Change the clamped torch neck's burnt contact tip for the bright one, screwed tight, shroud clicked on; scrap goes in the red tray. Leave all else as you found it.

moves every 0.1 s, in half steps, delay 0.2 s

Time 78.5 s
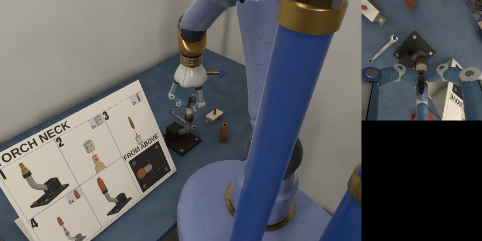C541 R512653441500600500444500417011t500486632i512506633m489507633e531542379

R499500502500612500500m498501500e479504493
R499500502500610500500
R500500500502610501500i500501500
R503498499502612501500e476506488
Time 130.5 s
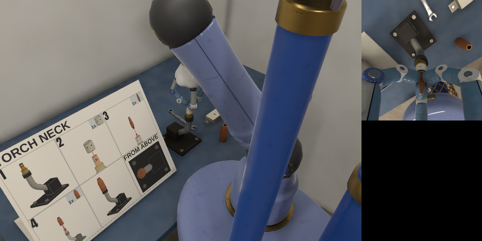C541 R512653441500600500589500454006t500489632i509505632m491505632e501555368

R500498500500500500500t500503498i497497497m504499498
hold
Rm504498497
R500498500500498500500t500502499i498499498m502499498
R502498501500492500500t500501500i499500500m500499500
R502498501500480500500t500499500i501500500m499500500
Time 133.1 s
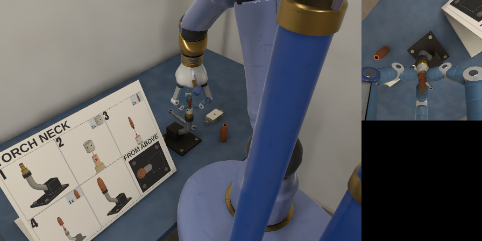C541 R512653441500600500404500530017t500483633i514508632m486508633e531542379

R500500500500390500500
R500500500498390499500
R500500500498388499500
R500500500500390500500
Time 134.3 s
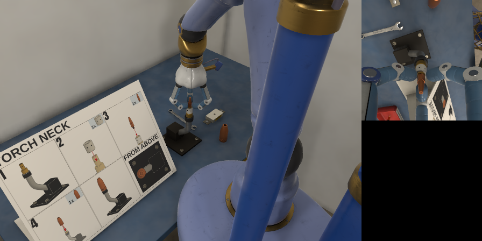C541 R512653441501600500497500400017t500483633i514508632m486508633e535541381

R500500500500518500500t500505500i496498500
R500500500500538500500i495497500m505497500
R500500500500562500500t500500499i499500499m501499499
R500500500500588500500t500502498i496498497m504497497
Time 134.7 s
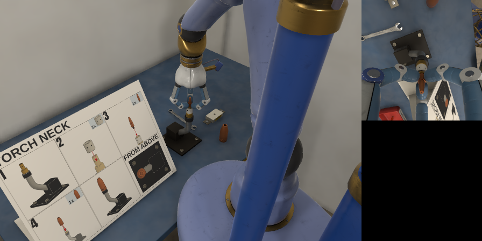C541 R512653441501600500486500401008t500488633i511506633m490506634e535541381

R502500501500604500500t500505496i494497494m506496494
R500500500502610501500t500506496i493496494m508495493
R500498500502610501500t500505497i493496495m508496494
R500498500500610500500m507496495
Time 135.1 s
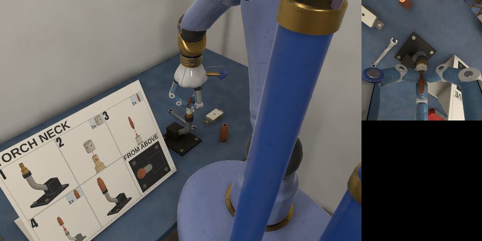C541 R512653441501600500436500424007t500488632i510505632m490506633e534541381

R502498501500612500500e487502494
R502498501502612501500
R500498500502610501500
R500498500500610500500
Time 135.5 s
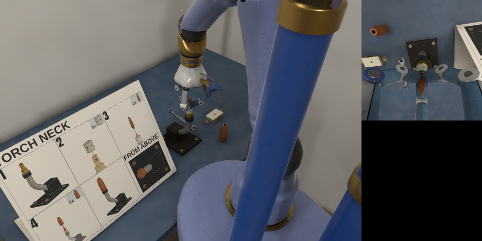C541 R512653441500600499400500495006t500489632i510505632m491506632e532542380

R500498500500610500500
R502496501502610501500e487502489
R502496501502610501500
R500498500502610501500
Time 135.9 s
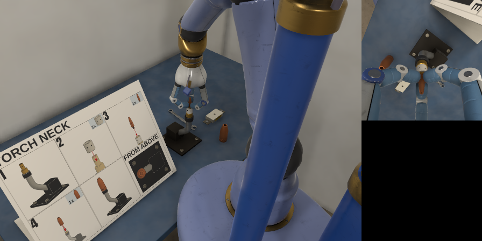C541 R512653441500600500436500577006t500489632i510505632m491505632e529542378

R500498500502612501500
R500496500502610501500e475506486
R500498500502610501500
R500498500502610501500
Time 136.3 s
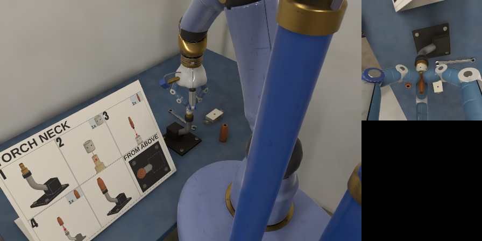C541 R512653441499600500503500600005t500489632i510505632m491505633e526543377

R503496499500612500500
R500498500500610500500
R500498500502608501500e447522481
R500498500502610501500
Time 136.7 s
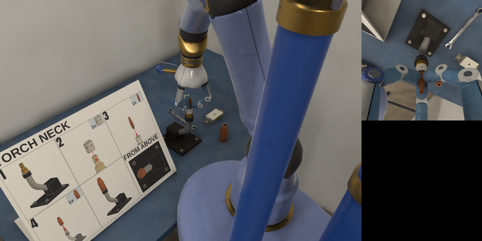C541 R512653441500600500575500566006t500489632i510505632m491505633e519545374

R500498500502610501500i492499495m506493494
R502498501502612501500
R500498500500586500500
R500498500501544498500i493500496m505492495
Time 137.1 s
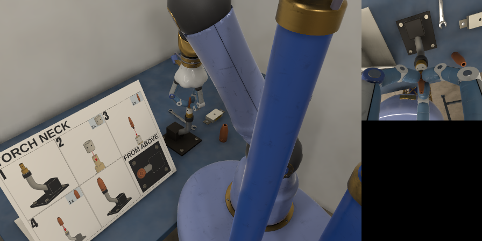C541 R512653441500600500600500490006t500489632i510503632m492508633e507550370

hold
R502500501500500500500m503490495
hold
Ri492501496
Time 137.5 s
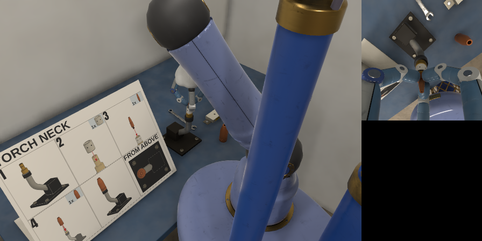C541 R512653441501600501588500453006t500488632i511503632m492508633e501554368

R500498500t500503498i496500498m502495497
Rt500501500i500499500m501500500
Rt500499500i501500500m499501500
Rt500498500i502501500m498501500
Rt500498500i502502500
Rt500497500i502502500m497501500
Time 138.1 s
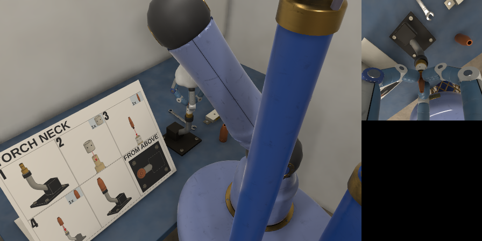C541 R512653441500600500588500453008t500487633i512503633m492509633e501554368

Rt500492500i506505500m492503500
Ri506505500m491503500
Ri505505500m493502500
Rm496500500
hold
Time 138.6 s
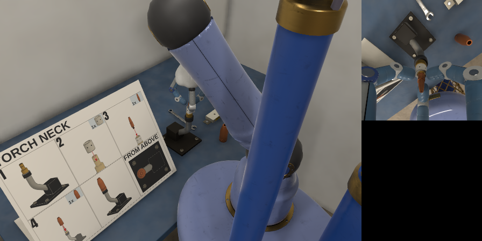C541 R512653441500600500588500453024t500479633i517509632m484511633e501554368

hold
R500488500
R500466500
R501446503
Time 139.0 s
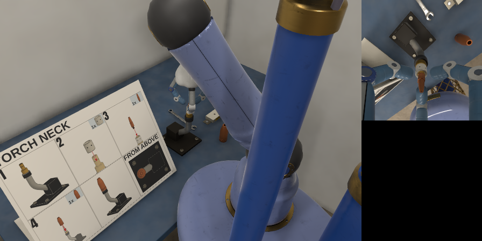C541 R512653441500600500588500453028t500478633i519511632m481511633e501554368

R501438504500498500500
R501454521500488500500
R504482546498472499500
R503516568498456499500
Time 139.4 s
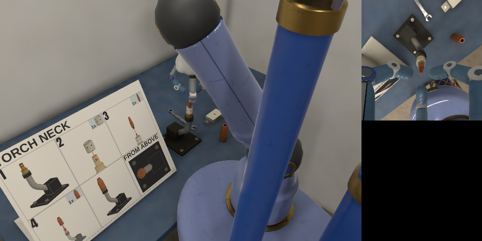C541 R512641442500600501590500456028t500478633i519511632m481511633e505552365

R498546584498442499500
R489568585500432500500e481534599
R482582580499428502500e477544596
R476592574499428502500e481550591
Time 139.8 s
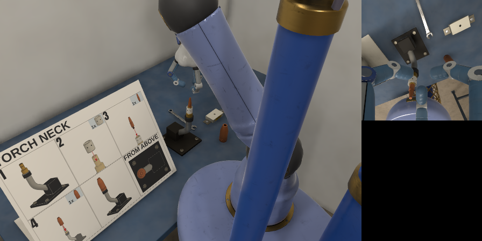C541 R512647456501600500599499488028t500478633i519511632m481511633e505553379

R476596568501430503500e487554584
R475596563501432503500e492556577
R477590558501436503500e494556572
R481578546503450503500e497548556
